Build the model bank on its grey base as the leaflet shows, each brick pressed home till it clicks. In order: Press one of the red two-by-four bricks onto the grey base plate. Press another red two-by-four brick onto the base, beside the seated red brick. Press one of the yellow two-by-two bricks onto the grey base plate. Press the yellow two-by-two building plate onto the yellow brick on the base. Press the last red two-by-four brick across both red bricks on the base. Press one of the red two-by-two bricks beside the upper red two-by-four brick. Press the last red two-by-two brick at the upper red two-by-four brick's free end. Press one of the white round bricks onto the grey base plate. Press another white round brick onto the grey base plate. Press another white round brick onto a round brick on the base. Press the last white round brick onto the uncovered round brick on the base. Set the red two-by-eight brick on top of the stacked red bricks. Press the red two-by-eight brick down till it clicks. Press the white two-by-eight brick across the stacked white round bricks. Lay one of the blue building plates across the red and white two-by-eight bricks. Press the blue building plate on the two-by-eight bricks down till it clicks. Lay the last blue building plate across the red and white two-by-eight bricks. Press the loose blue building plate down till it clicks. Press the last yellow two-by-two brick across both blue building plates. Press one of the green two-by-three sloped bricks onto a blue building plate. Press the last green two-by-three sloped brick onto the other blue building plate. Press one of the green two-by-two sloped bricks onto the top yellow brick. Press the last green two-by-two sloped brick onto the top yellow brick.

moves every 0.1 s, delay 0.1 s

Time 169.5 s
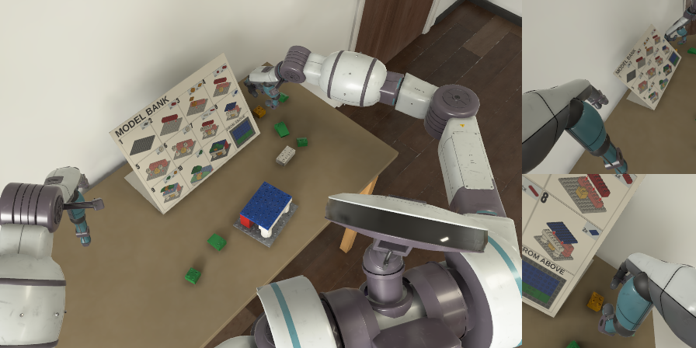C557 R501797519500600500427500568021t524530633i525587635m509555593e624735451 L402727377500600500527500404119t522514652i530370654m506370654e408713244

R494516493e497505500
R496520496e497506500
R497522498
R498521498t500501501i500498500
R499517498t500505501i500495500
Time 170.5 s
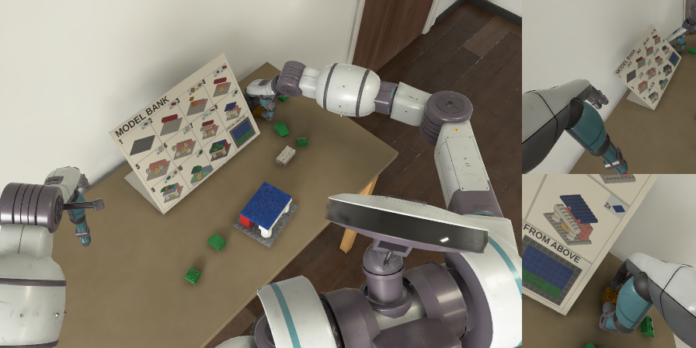C557 R498808517500600500427500568014t524534634i526582636m509555593e622740451 L402727376500600500527500404119t522514652i530370654m506370654e408713244

Rt501512495i502489495m500500496
Rt501513496i502487495m500500496
Rm500500496
R500496500m500500496
R500489500m500500496
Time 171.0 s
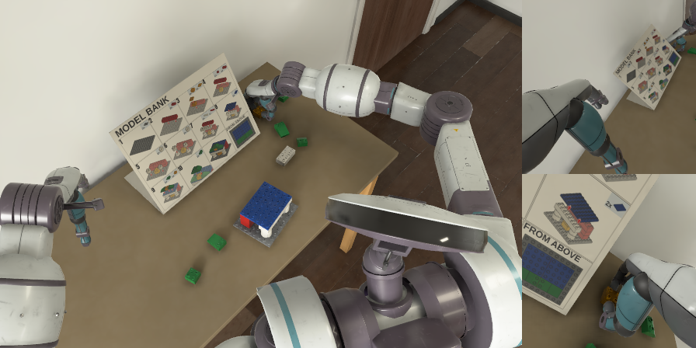C557 R498809516500600500426500568013t524534633i526581635m509555586e622740451 L402727376500600500527500404119t522514652i530370654m506370654e408713244

R501478500
R502467499500499500500m500500496e505482501
R511464491500493500500e517481500
R526470477500485500500e536486497
R540479465499478500500m500501498e551495493
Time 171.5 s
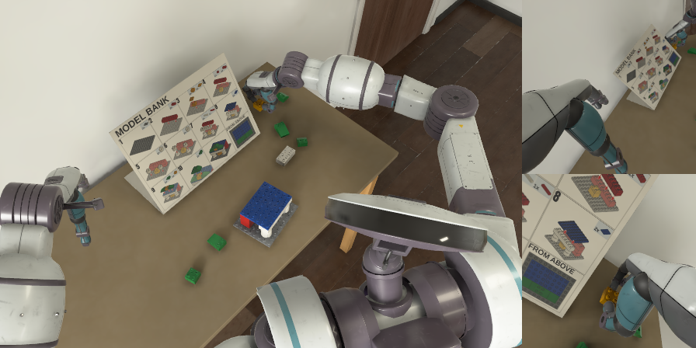C557 R501796514500600501423500563013t524534633i526581635m509555580e629734451 L402727377500600500527500404119t522514652i530370654m506370654e408713244

R546483458499475500500e557498489
R545485453499474500500e554501487
R541487450499473500500e549502486
R535487447498473500500e542502486
R530487444498473499500e535502487
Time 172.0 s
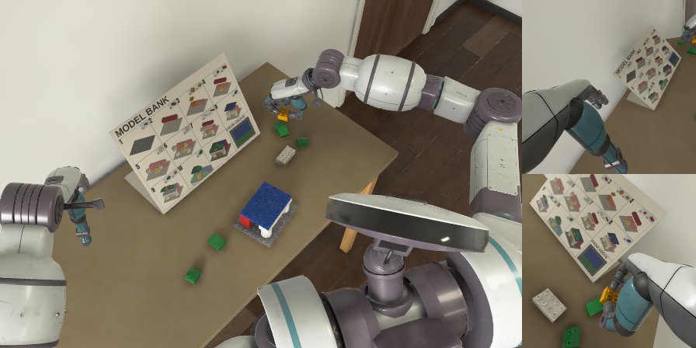C557 R522788492500600502403499525013t524534633i526581635m509556579e655733444 L402727377500600500527500404119t522514652i530370654m506370654e408713244

R525487440498473499500e527502489
R518489437498473499500e521502491
R510490436498473499500e511502495
R501492435498473499500e500503500
R493494435498473499500e491504504
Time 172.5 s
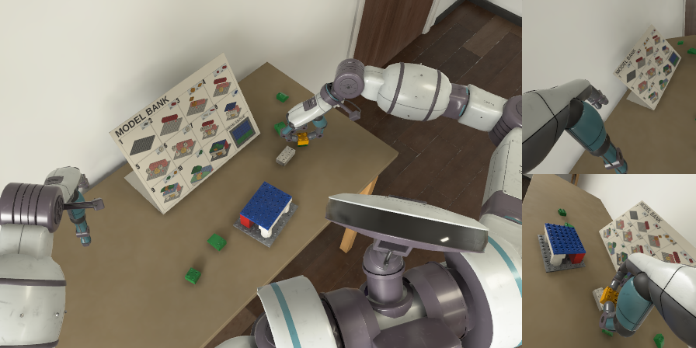C557 R531782465500600502401500484013t524534633i526581635m509556579e665734440 L402727377500600500527500404119t522514652i530370654m506370654e408713244

R486496436498473499500e479504509
R480497438498473499500e470504512
R474501439499473500500e462507514
R469504442499473500500e454508515
R467507446499474499500e446509515
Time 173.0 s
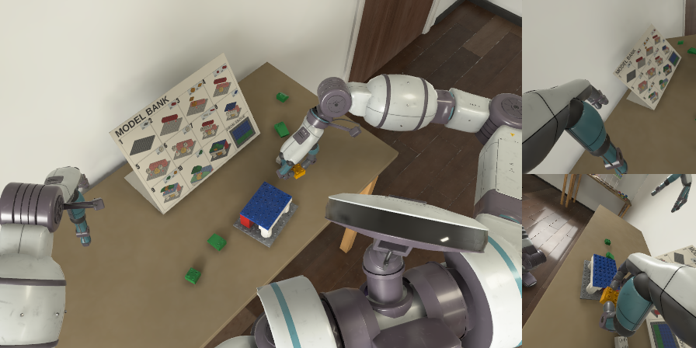C557 R524780434500600501419501442013t524534633i526581635m509556579e654735445 L402727377500600500527500404119t522514652i530370654m506370654e408713244

R469509455499478499500e448507513
R474513464499483500500
R482515477499488500500
R491515489
R498513497
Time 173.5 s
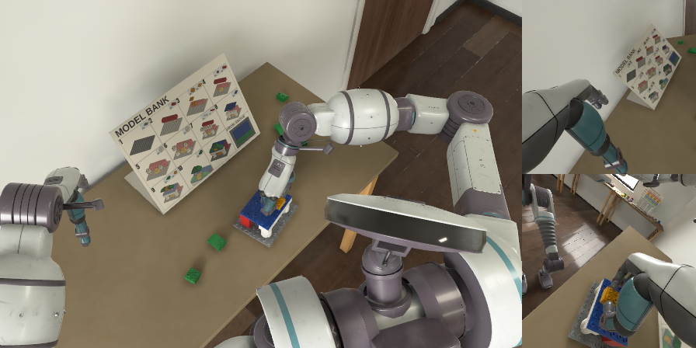C557 R509786413501600501445501417013t524534633i526581635m509556579e631741450 L402727377500600500527500404119t522514652i530370654m506370654e408713244

hold
hold
hold
hold
R500502500
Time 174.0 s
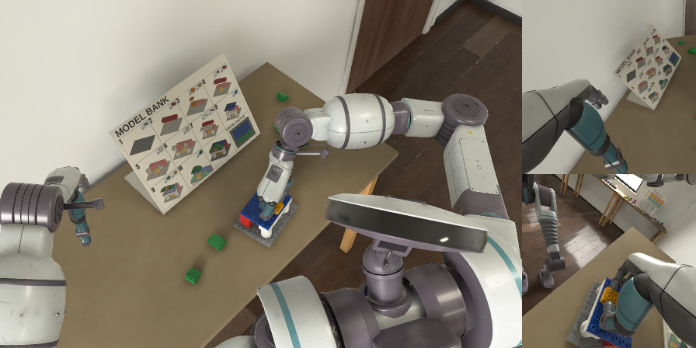C557 R509788412500600500445500417013t524534633i526581635m509556579e631742450 L402727377500600500527500404119t522514652i530370654m506370654e408713244

R500504500
R500505500
R500504500
R500504500
R500503500
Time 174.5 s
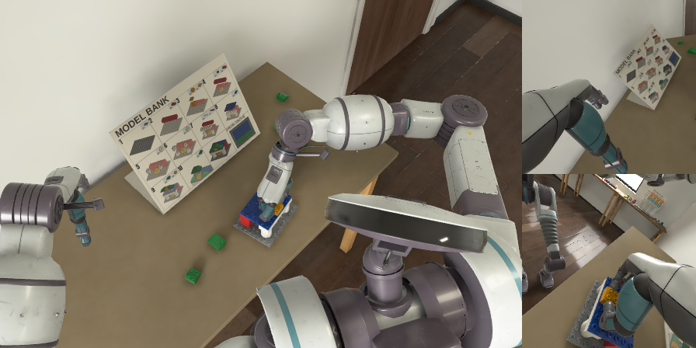C557 R509790412500600500445500417013t524534633i526581635m509556579e631743450 L402727377500600500527500404119t522514652i530370654m506370654e408713244

R500502500
R500502500
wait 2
R500504500
R500507500
R500509500
R500510500
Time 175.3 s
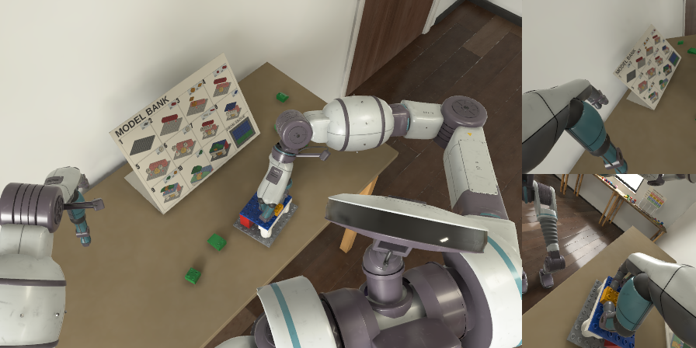C557 R509791412500600500444500417014t524534633i526581635m509556579e631744450 L402727376500600500527500404119t522514652i530370654m506370654e408713244

R500508500e501502499
Re501502499
hold
hold
hold
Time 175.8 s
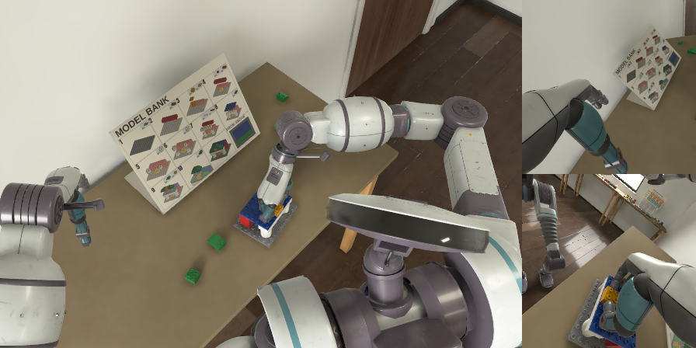C557 R509792412500600500444500417014t524534632i526581634m509556579e631744450 L402727376500600500527500404119t522514652i530370654m506370654e408713244

R500504500t501510497i502490497
R500501500t500503499i500496499
R500500500t500499500i500500499
Ri500501500
Rt500499500
Rt500499500
hold
R500497500
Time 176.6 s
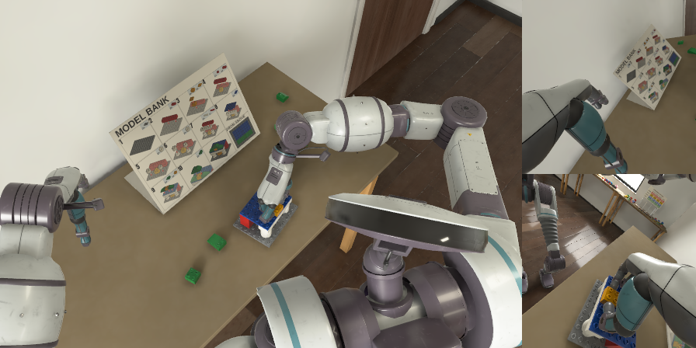C557 R509792412500600500445500417016t524532633i526582635m509556579e631744450 L402727377500600500527500404119t522514652i530370654m506370654e408713244

R500489500e500493501
R500479500i500500499e500487502
R500469500e500481503
R490466496t500497500i499504500m500499506e489481504
R473468491499501500500m500498509e471482505
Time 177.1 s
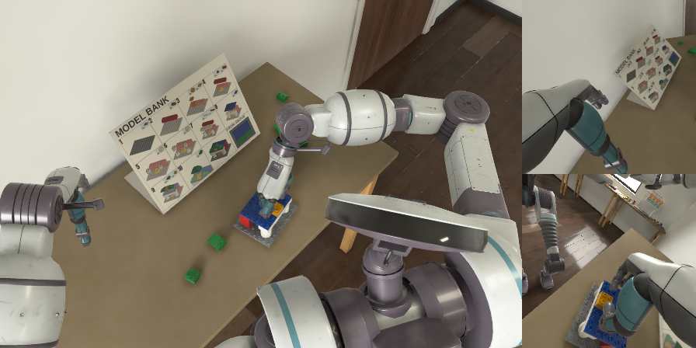C557 R508781412500600500444500417017t524532633i526583634m509555580e630737451 L402727377500600500527500404119t522514652i530370654m506370654e408713244

R456478485499502500500i499504501m500498509e456487505
R445491482500503500500m500500507e446492503
R442504480500503500500m500501505e443498500
R443514480500503500500e444503497
R449525482500504501500m500500502e452508495
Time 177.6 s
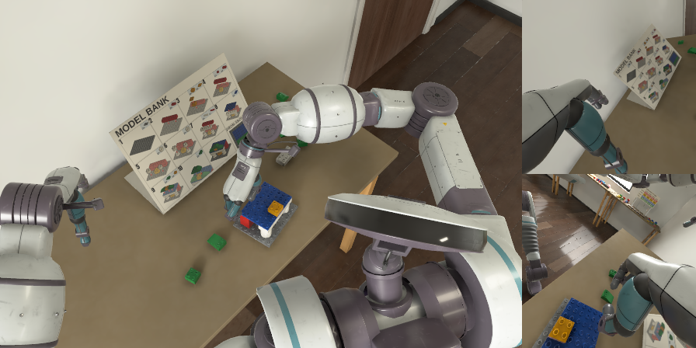C557 R483777403501600499441500419021t524529633i525587635m509554592e603734452 L402727377500600500527500404119t522514652i530370654m506370654e408713244

R456535485m500500501
R465538489501503501500
R473536491
R482528494501502501500
R490522496
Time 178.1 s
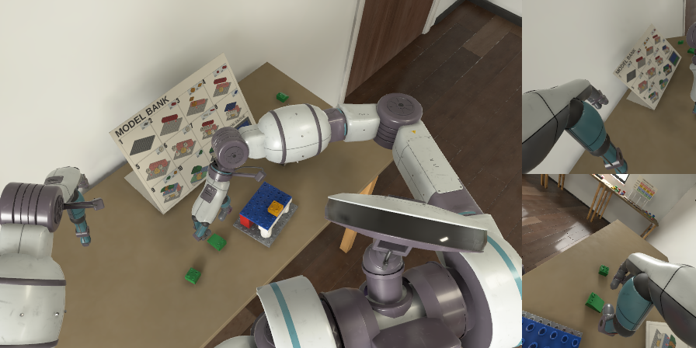C557 R466793397501600500438501422021t524529633i525587635m509554593e587742448 L402727377500600500527500404119t522514652i530370654m506370654e408713244

R495513499e499505499
hold
hold
hold
R503505497
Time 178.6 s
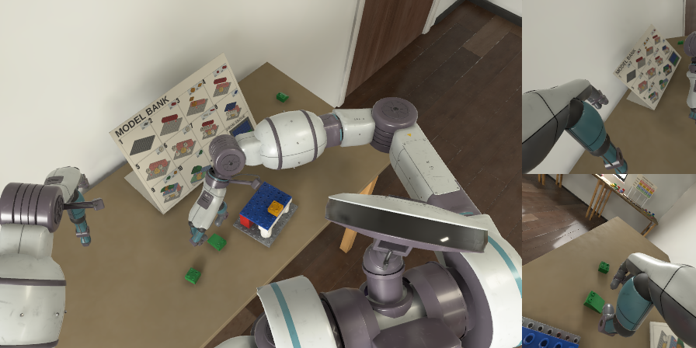C557 R465797397500600500437501422021t524529633i525587635m509554593e587743448 L402727377500600500527500404119t522514652i530370654m506370654e408713244

R506510494
R507516494
R505519497500501501500
R503522498e505511499
R502522498t500501500i500498500e503510499
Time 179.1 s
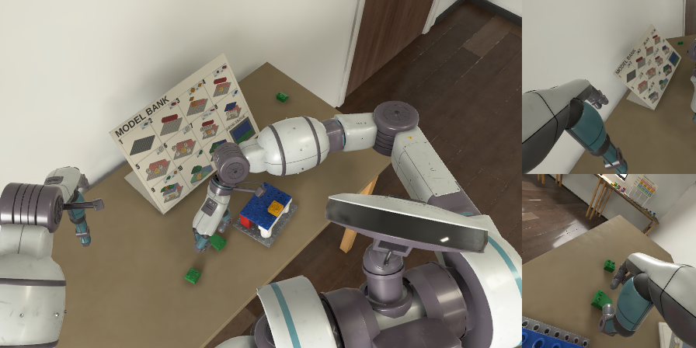C557 R467804395500600500437500423021t524529633i525587635m509554593e589747448 L402727377500600500527500404119t522514652i530370654m506370654e408713244

R501516499t500505500i501495500e501507499
R501510499t500508500i501492500
R500503500t500510500i501490500
Rt500500501i499500500
Rt501501499i501496498m500500498
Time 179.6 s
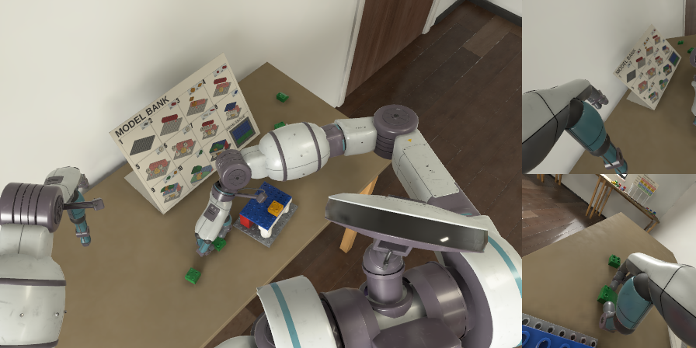C557 R467809395500600500437500423013t524534634i526582636m509554593e589749448 L402727377500600500527500404119t522514652i530370654m506370654e408713244

Rt501507496i502491495m500499496
Rt501511495i502487494
Ri502489495m500500496
Rt501513496i502486495m500500496
R500496500m500500496
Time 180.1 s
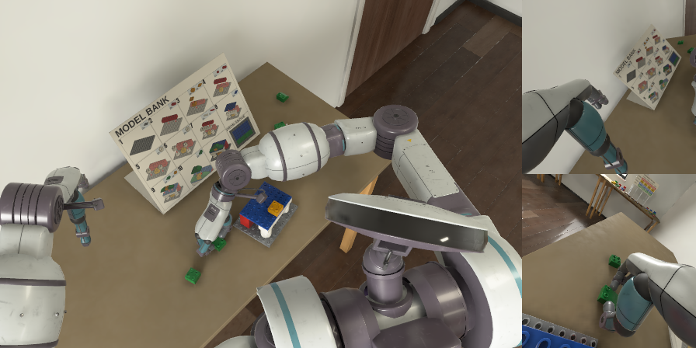C557 R467809395500600500437500423013t524534633i526581635m509554587e589750448 L402727377500600500527500404119t522514652i530370654m506370654e408713244

R500489500m500500496
R500477500t501513495m500500496
R501466501500502500500e502479504
R506457504500509500500m500501497e512470507
R514453508500520500500e527463509
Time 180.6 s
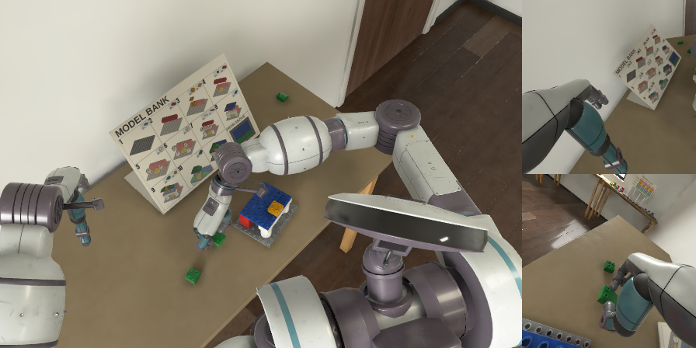C557 R468796395500600501433500426013t524534633i526580635m509554581e591742449 L402727377500600500527500404119t522514652i530370654m506370654e408713244

R523454512499528500500e539459509
R528458515499532500500m500501498
R533466518499534500500
R538473520500535500500
R543482523500534500500
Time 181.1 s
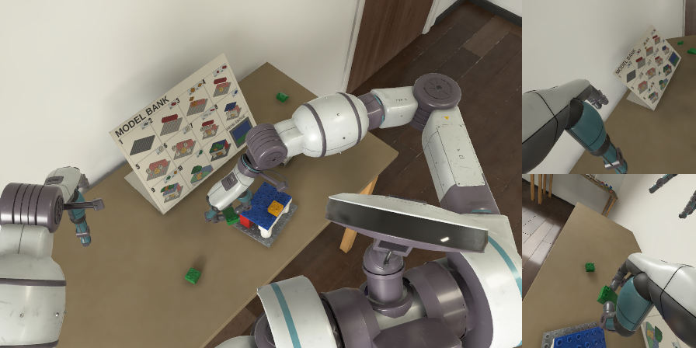C557 R481778402500600500406500465013t524534633i526580635m509556579e609726452 L402727377500600500527500404119t522514652i530370654m506370654e408713244

R545488524500534500500e555480496
R546495525499534499500e552486494
R546501525500534499500e546491492
R545507524500534499500e542499492
R543511523500533499500e536503492
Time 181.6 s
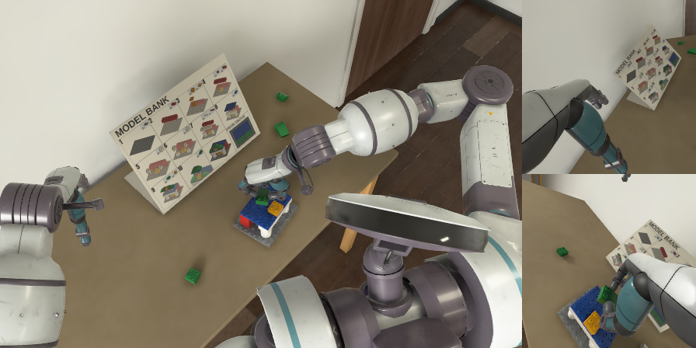C557 R503775414500600500403500524013t524534633i526580635m509556578e636717450 L402727377500600500527500404119t522514652i530370654m506370654e408713244

R535518519500527499500
R523527513501518499500
R511532506501509499500
R503527502
R500517501500501499500e497507501
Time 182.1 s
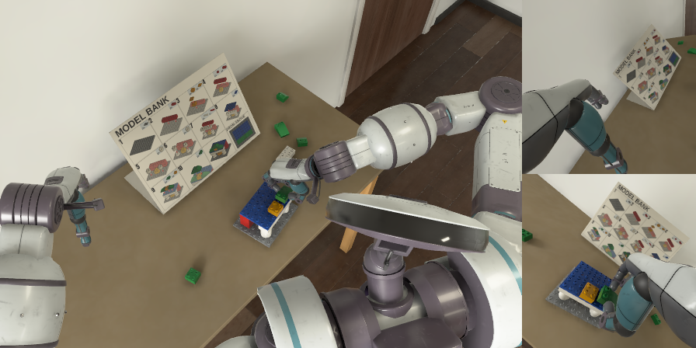C557 R516786421499600500417499555013t524534633i526580635m509556578e648725447 L402727377500600500527500404119t522514652i530370654m506370654e408713244

hold
hold
hold
hold
R499502500
R497504499
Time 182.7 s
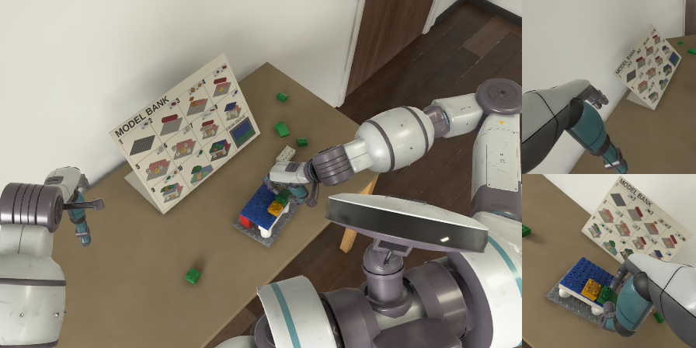C557 R516789421500600500417500556013t524534633i526580635m509556578e647725447 L402727377500600500527500404119t522514652i530370654m506370654e408713244

R497505499
R499504499
R500504500
R500504500
R500503500
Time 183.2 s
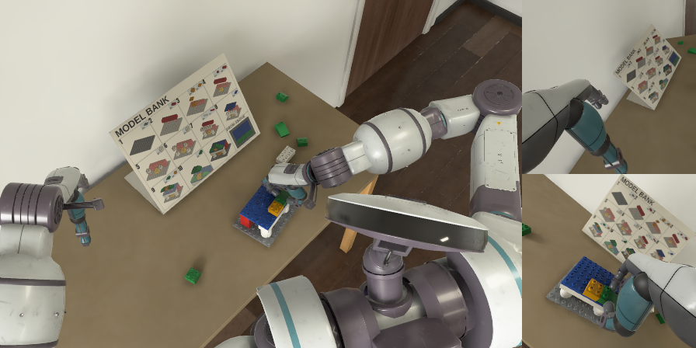C557 R516790421500600500417500556013t524534633i526580635m509556578e646727447 L402727377500600500527500404119t522514652i530370654m506370654e408713244

hold
hold
hold
R499502499
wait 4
R499502500
hold
hold
R499505500
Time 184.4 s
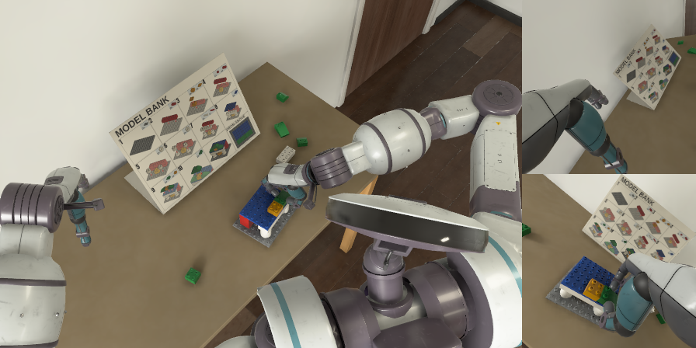C557 R515790421500600500417500556013t524534633i526580635m509556578e646727448 L402727376500600500527500404119t522514652i530370654m506370654e408713244

R500507500
R500509500
R500511500
R500511500
hold
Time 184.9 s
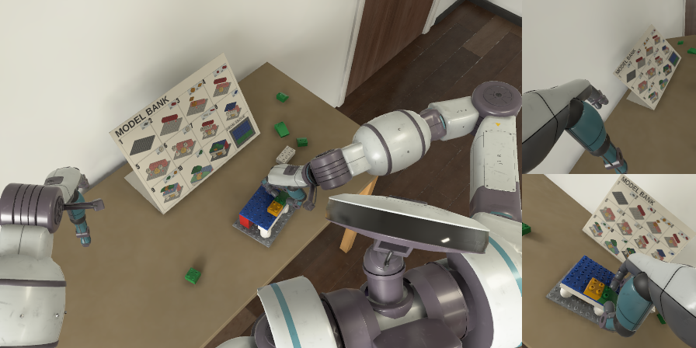C557 R515792421500600500417500556014t524534632i526581635m509556578e646728447 L402727376500600500527500404119t522514652i530370654m506370654e408713244

hold
R500504500t501510497i502489496
R500501500t500503499i500496499
Rt500499500i499500500
R500501500i500501500
Rt500499500i500501500
Rt500499500i500501500
Rt500498500
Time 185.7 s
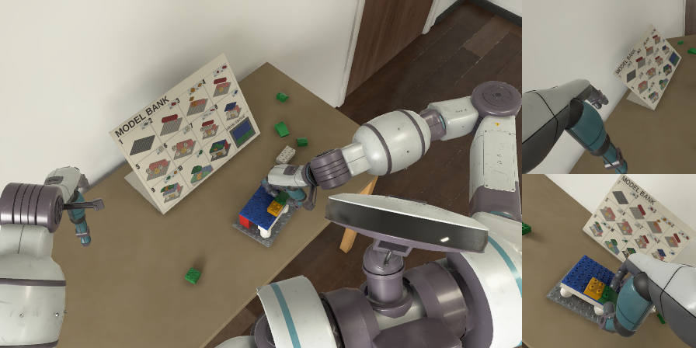C557 R515792421500600500417500556016t524533633i526583635m509556578e646728448 L402727377500600500527500404119t522514652i530370654m506370654e408713244

R500496500
R500488500e500490500
R500478500t500501500e501482500
R500468501i500501500m500499502e501478499
R500465512500495500500t500498500i499504499m500499507e509478496
R499469531500488500500m500498509e520482493
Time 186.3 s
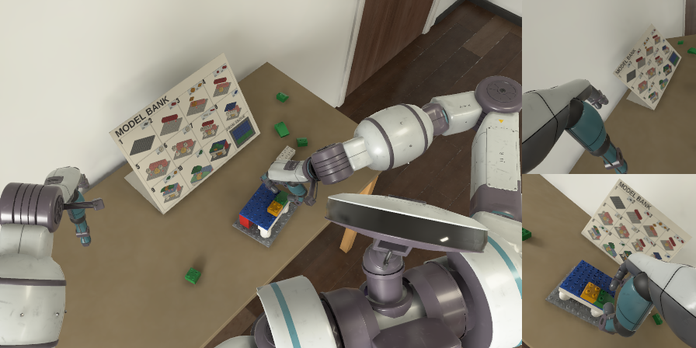C557 R515784421500600500417500556017t524532633i526583636m509555579e646722447 L402727377500600500527500404119t522514652i530370654m506370654e408713244

R499479550500482500500i500503500m500499509e525491492
R499490561499478500500m500500507e521499493
R500501565499477500500m500501505e513508496
R499507566500476501500t500500501e504513499
R500515564500476501500e497519502
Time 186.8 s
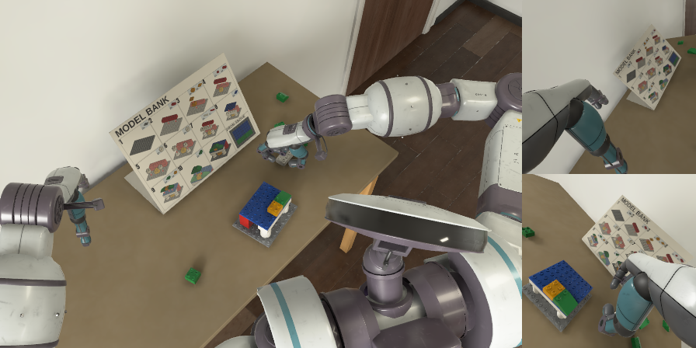C557 R515775447501600500403501524021t524529633i525587635m509554592e655720444 L402727377500600500527500404119t522514652i530370654m506370654e408714244

R499516564500476501500
R499520562500477500500
R499522561501476500500
R498523559501477500500e465525509
R499523557501478500500e460521509
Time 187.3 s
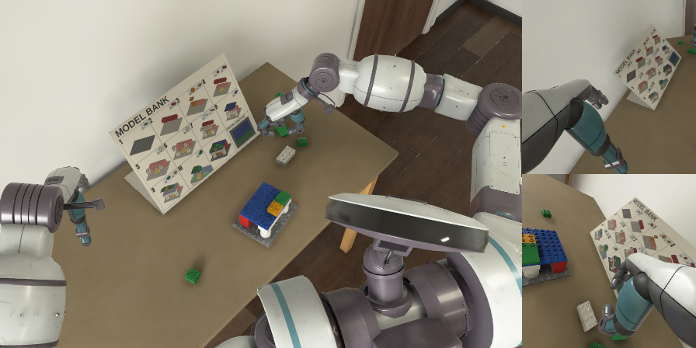C557 R515784478500600499401500483021t524529634i525587635m509554592e644733448 L402727377500600500527500404119t522514652i530370654m506370654e408713244

R499522550501480500500e458517508
R499520542501483500500e461515505
R499518530502487500500e468509504
R500515519502492499500
R500511509502496499500
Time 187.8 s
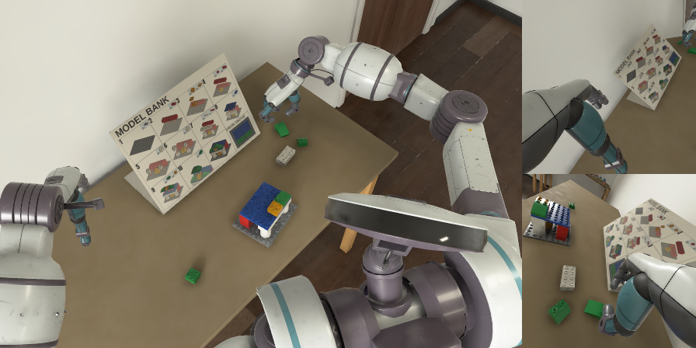C557 R514794499499600499410498456021t524529634i525587635m509554593e628740451 L402727377500600500527500404119t522514652i530370654m506370654e408713244

hold
R500501501
hold
hold
R502504496
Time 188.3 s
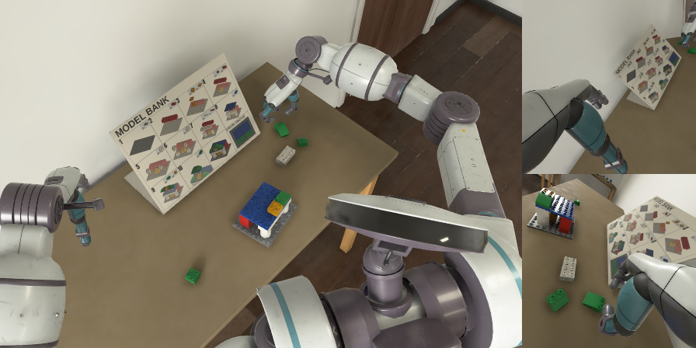C557 R515797501500600500412500453021t524529634i525587635m509554593e625741451 L402727377500600500527500404119t522514652i530370654m506370654e408713244

R504509492
R505516492
R503519495
R502522497
R501521497t500502500i500498500e501508499
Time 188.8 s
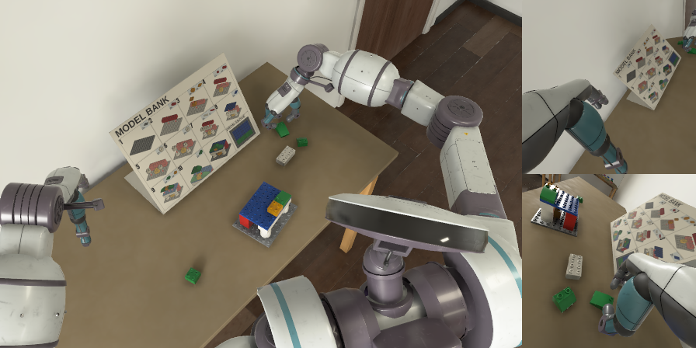C557 R516804498500600500412500453021t524529634i525587635m509554593e628745450 L402727377500600500527500404119t522514652i530370654m506370654e408713244

R501516498t500505500i500495500
R500510499t500508500i501492500
Rt500510500i501490500
Rt500499500i500500499
Rt501501498i501496498m500500498
